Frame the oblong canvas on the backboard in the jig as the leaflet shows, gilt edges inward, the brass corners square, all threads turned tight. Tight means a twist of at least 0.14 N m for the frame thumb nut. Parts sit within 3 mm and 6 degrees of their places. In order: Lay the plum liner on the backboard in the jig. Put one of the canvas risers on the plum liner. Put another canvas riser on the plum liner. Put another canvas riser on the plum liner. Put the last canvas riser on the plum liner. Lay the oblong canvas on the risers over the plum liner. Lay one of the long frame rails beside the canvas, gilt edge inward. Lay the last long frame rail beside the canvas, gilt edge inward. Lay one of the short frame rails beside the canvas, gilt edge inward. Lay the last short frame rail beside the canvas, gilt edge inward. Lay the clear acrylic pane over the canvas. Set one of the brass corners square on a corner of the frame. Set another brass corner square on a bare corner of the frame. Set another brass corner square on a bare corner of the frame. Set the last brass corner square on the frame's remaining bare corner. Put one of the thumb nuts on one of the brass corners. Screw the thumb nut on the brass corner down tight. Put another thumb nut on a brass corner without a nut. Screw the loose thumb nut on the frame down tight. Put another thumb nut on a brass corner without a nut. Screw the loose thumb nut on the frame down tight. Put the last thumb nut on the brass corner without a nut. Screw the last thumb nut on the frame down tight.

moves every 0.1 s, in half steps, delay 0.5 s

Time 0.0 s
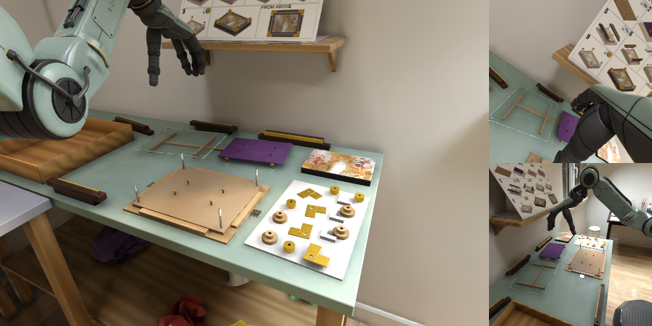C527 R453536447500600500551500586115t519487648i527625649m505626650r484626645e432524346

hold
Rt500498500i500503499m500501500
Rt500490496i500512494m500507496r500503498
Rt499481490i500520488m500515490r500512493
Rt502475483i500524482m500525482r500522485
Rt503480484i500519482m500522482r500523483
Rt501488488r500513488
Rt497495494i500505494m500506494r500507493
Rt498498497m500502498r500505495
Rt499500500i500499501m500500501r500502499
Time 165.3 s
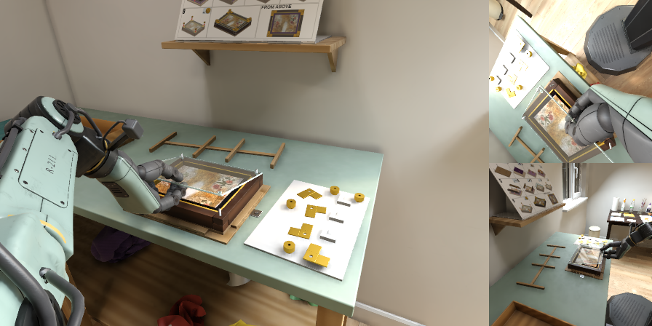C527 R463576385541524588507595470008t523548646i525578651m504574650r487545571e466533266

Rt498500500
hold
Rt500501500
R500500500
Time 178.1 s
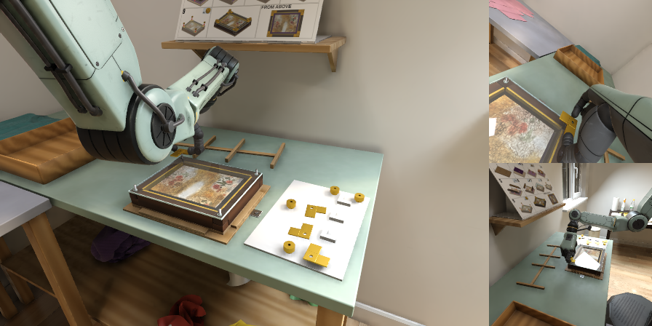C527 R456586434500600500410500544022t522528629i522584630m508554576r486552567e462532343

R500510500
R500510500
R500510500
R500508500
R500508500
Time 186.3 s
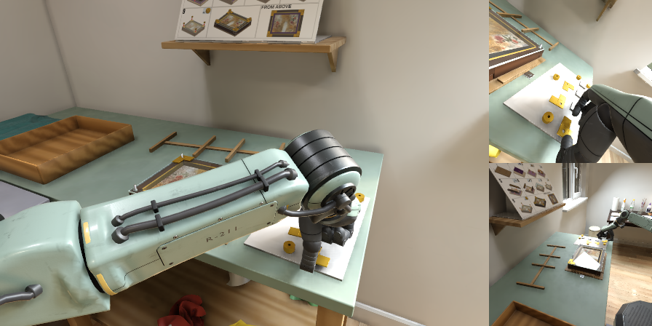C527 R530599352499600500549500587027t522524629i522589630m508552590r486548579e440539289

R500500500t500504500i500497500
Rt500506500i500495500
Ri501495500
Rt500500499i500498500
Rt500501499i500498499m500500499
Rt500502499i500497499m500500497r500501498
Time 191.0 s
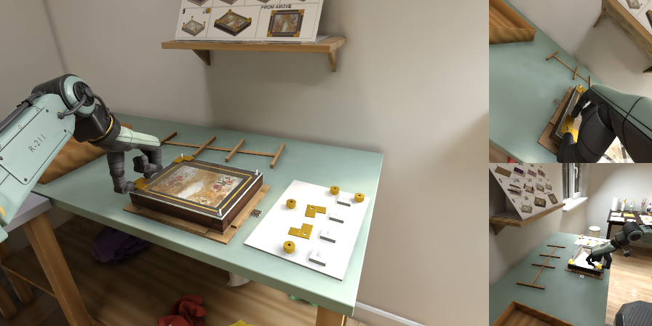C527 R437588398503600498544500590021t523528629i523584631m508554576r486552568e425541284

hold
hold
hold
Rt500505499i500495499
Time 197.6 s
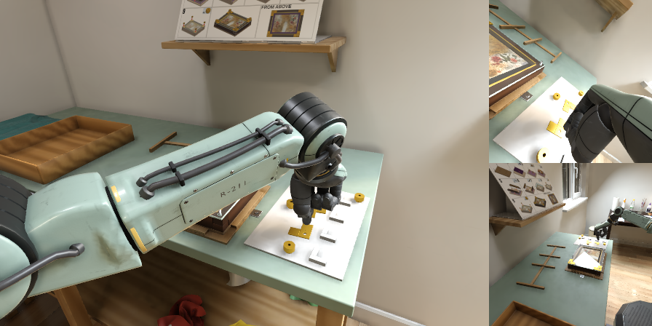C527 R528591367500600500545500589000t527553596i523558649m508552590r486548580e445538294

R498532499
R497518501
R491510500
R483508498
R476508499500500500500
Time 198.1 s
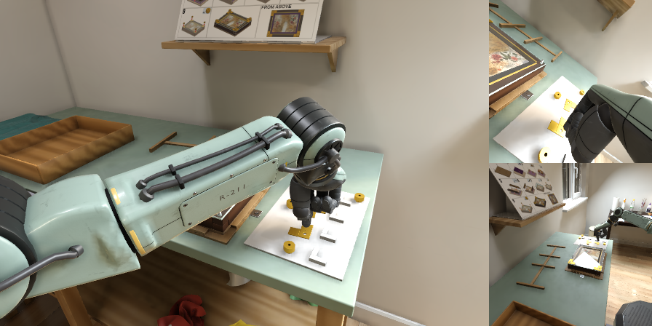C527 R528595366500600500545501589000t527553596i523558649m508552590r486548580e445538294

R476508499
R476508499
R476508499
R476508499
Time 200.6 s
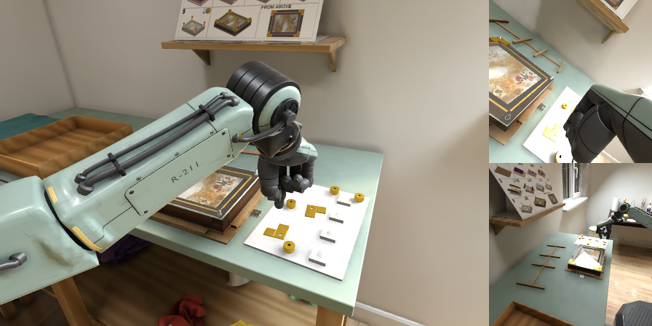C527 R514579367500600500545500589000t527553596i523557649m508552590r486548580e436540289

Rt498492533i497531506
Rt494465550i496554502
Rt493438539i498553498
Rt495445516i499539494
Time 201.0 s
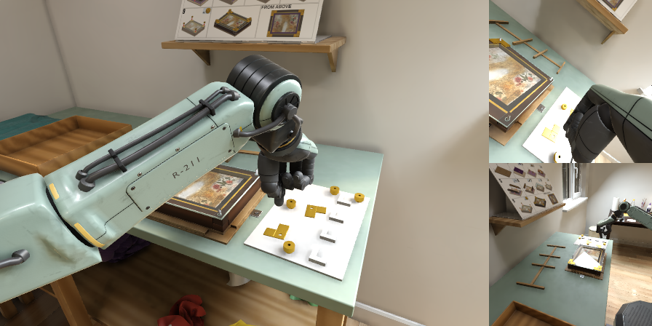C527 R514579367500600500545500589000t527553596i523557649m508552590r486548580e436540290

Rt498470500i500520495
Rt500489498
hold
hold
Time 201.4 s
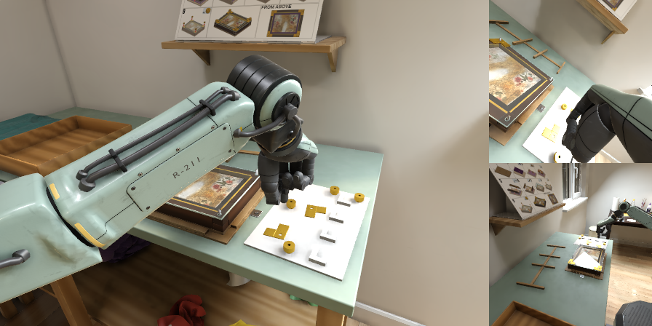C527 R514579367500600500545500589023t523532641i520596654m508552590r486548580e436540290

hold
R501506503t500505501i499500500
R500512504500498500500t500509501i500497500
R500512504500496500500t500511501i500493500
R503512504t499510500i500491500
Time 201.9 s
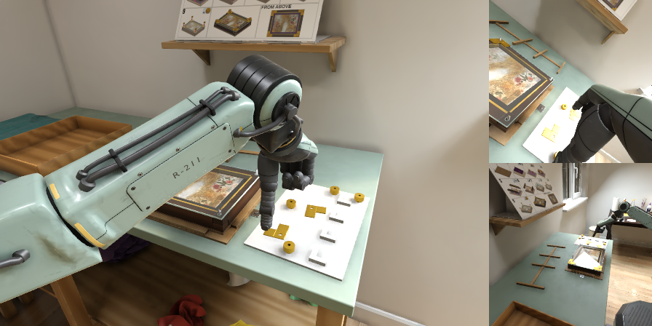C527 R514579367500600500545500589080t520487648i520621650m508552590r486548580e436540290

R503514504500498500500t499510500i500491500
R502512505500498500500t500510500i500490500
R502514505500498500500t500509498i500490496
R500516504500498500500t500510492i500490491
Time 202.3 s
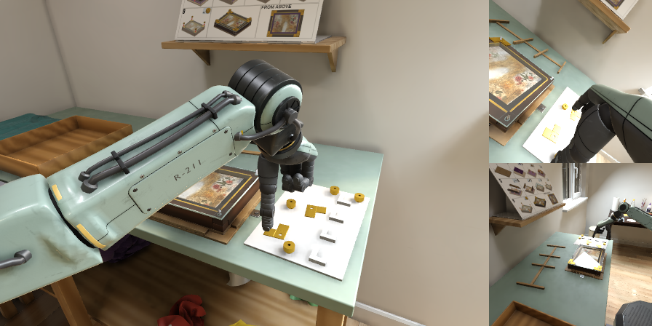C527 R514581367500600500543500590069t520496649i519616650m508552590r486548580e436540290

R500518504500496500500t501511485i501491486
R503520504t502510483i502493487
R503520504t501505490
R501520503500498500500t500503495i501497495
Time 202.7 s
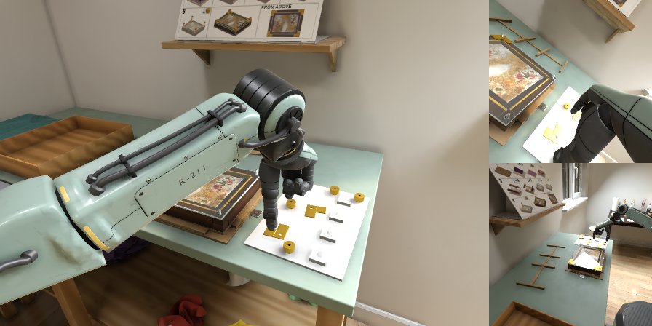C527 R515584368500600500542500591049t520509648i519602649m508552590r486548580e437540290

R501518503t501501498
R501516503
R499512502
R500508500501498498500
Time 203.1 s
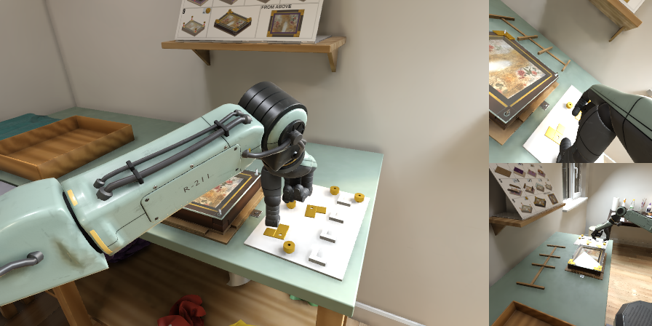C527 R515588369500600500540500592031t521521632i521592634m508552590r486548580e438540291

R500508500
R500510500
R500510500
R500508500
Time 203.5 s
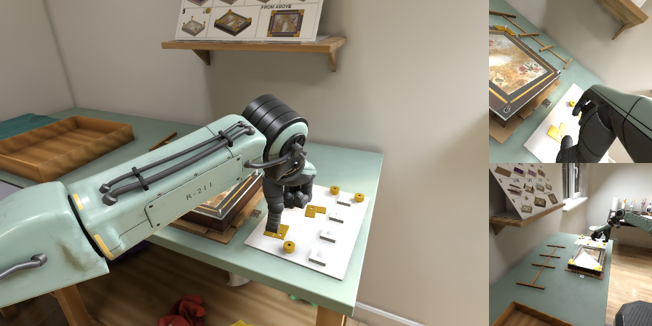C527 R515592370500600500539501592028t522523629i522589631m508552590r486548580e438540291

hold
hold
R500500500
hold
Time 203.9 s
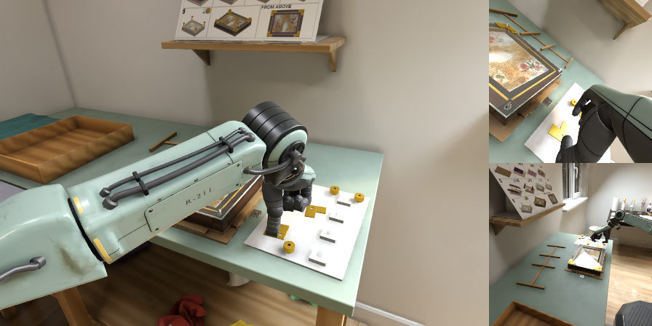C527 R515594370500600500539500592028t522523629i522589631m508552590r486548580e438540291

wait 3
R500518500
R498536499
R498536499
R500528500
R500514500
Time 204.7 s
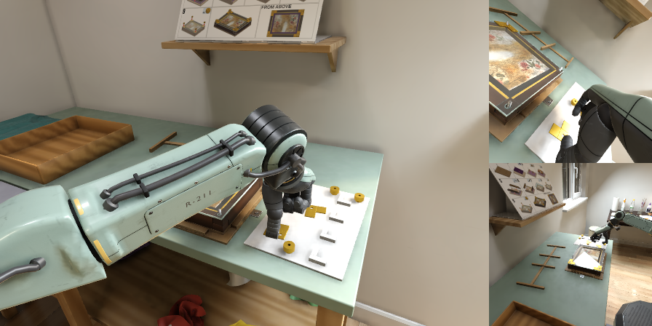C527 R515595370501600500539500592028t522523629i522589631m508552590r486548580e438540291

R498506499
R498506499499500502500
Ri500501501
hold
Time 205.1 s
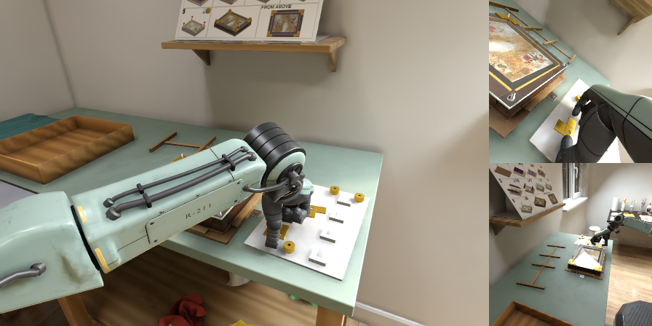C527 R515602370500600500539500592028t522523629i522589630m508552590r486548580e438540291

hold
Rt500503500i500497501
Rt500504500i500496501
Rt500504500i500496501
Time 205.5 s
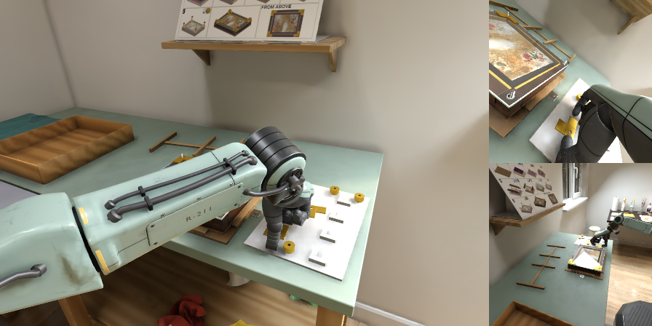C527 R515602370500600500539500592028t522523629i522589630m508552590r486548580e438540291

Rt500504500i501496501
Rt500504500i501496501
Ri501496501
Rt500501499i500497499m500500499r500500499
Rt500504498i500494498m500500496r500500497
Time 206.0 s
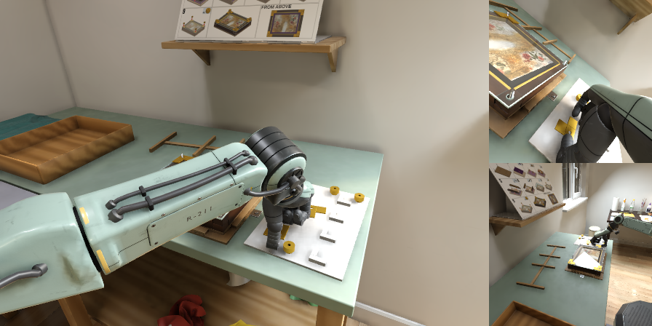C527 R516602370500600500539500592023t522526629i522585630m508552590r486548580e438540291

Rt501508497i501492497r500500496
Rm500500496r500500496
R496494498t501509497i502491497m500500496r500500496
R496476498r500500497
R481454502500502500500m501500496r500501497
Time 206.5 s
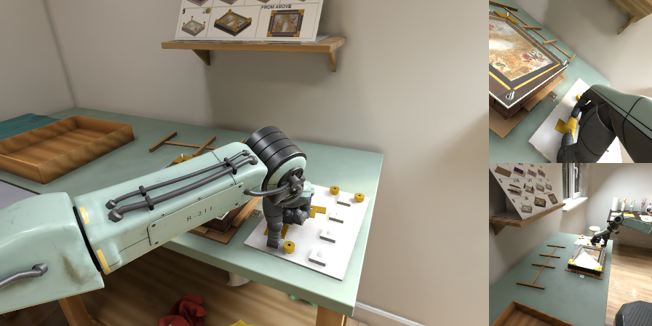C527 R516602370500600500539500592022t522527629i523584630m508552589r486548579e438540291

R454442506500504500500m501500496r500501497
R433440509500504500500
R421442510500504500500m500500497r500501497
R414450511499504502500
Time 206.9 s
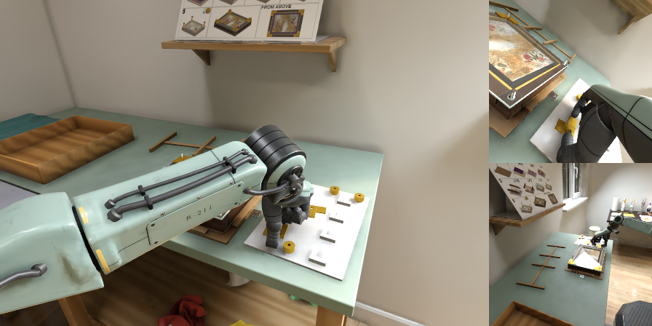C527 R515600370500600500539500592021t523528629i523584630m508553583r486548574e438540291

R411460511499506502500m500501498r500501498
R426484510
R453518505m500501499r500502499
R479530503501502503500
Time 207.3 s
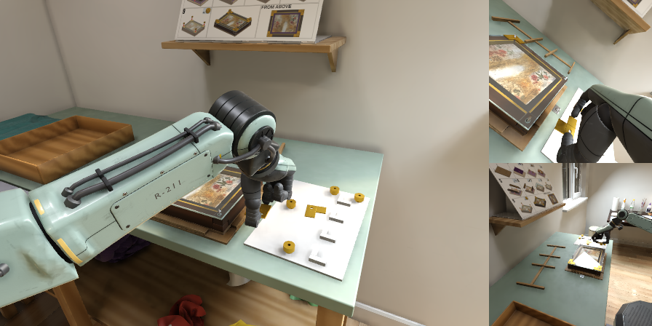C527 R504588371500600500541500591021t523528629i523584630m509553579r486549571e432540287

R495518502
hold
hold
hold
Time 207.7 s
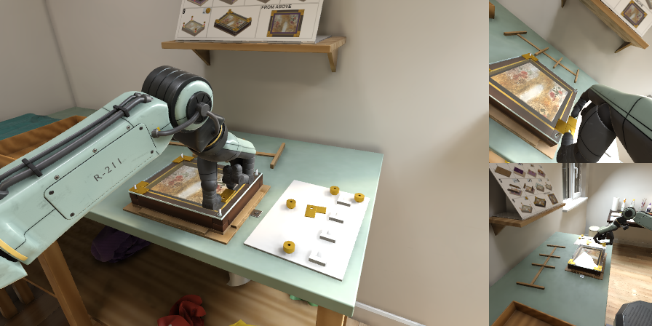C527 R486583374501600500544500590022t523528629i523584630m509554576r486551568e423541279

hold
hold
hold
hold
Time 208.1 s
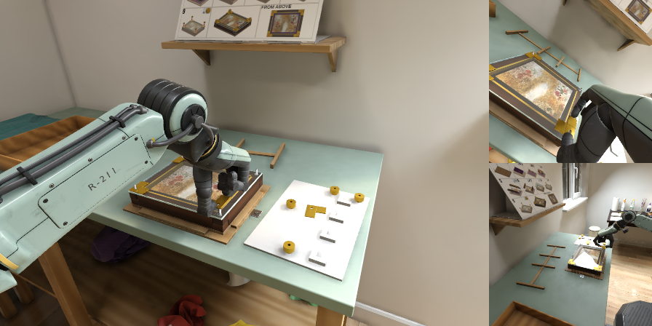C527 R485586374500600500545500589022t523528629i523584630m508554576r486552568e423541279

R501502498501502503500
R504502497503504504500
R503502499503504504500
R501504498503502504500
R501508498
R500510500
R500508500
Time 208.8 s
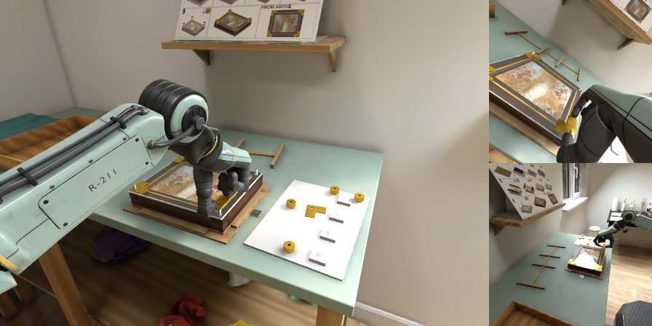C527 R486586374498600501547500589022t523528629i523584630m508554576r486552568e422541279

R500508500
R500510500
R500510500
R500510500
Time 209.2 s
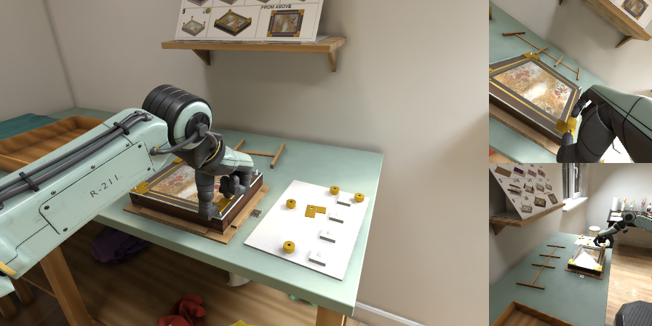C527 R486587374496600502547500588022t523528629i523584630m508554576r486552568e422541279

R500506500
R500502500
hold
hold
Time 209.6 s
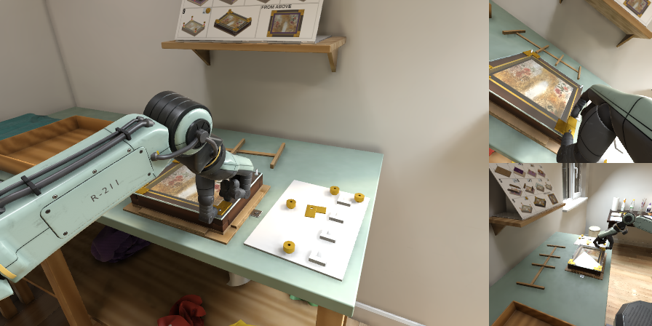C527 R486589374497600502547500588022t523528629i523584630m508554576r486552568e422541278

Rt500507498i500493498
Rt500502499i500498499
Rt500499500i500501500
hold
Rt500498500i500501500
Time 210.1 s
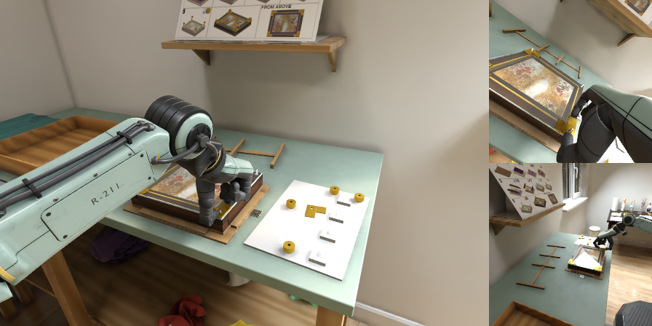C527 R486591374497600502547500588022t523528629i523584630m508554576r486552568e422541278

Rt500497500i500504500m500499504r500498504
Ri499504500m500500507r500499506
Rt499498500m500500507r500499506
R502496501m499500507r500499506
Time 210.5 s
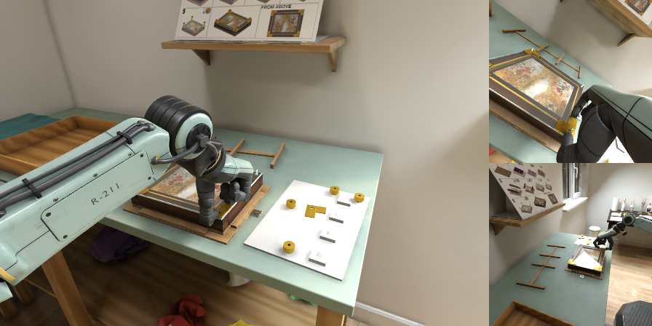C527 R486591374497600502547500588023t523527629i523584630m508554576r486552568e422541278

R510480503m499499506r500498505
R524464505498498499500m500499505r500498504
R554474514498494499500
R583494522498492499500m500500501
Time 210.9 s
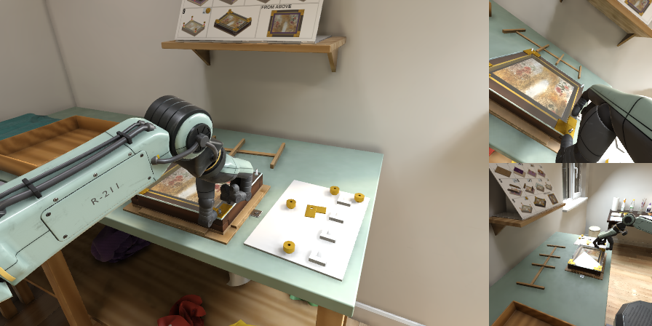C527 R486591374497600502547500588028t523524629i522588630m508553583r486551573e422541278

R599506525498490499500r500500501
R602510524499490497500
R600510523499490497500
R597510524499490497500
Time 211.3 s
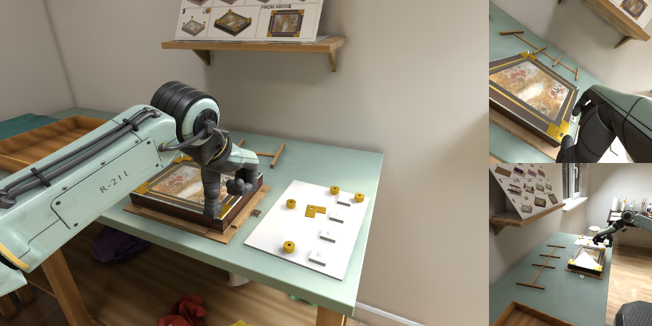C527 R492585375497600502545500589028t522524629i522589630m508552589r486548579e426541283

R597514524500490496500
R592520522500492496500
R566528515499494497500
R538532510
